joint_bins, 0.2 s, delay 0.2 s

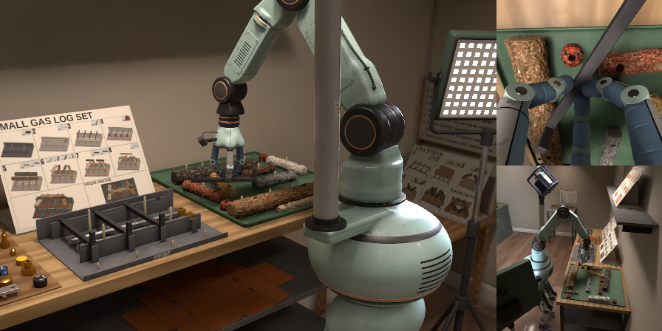R joints -11 26 117 2 34 41, 415 92 98, -3 3 -100, 85 -53 -4, 9, tips 0 -15 146, 7 8 143, -7 8 143. Torso joints 317. Base. Camera -848 1095 636, 73 -62 -30, -64 -77 3

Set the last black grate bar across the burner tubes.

107 133 120 128 127 206 0 128 128 128 128 128 128 128 128 128 128 128 128 128
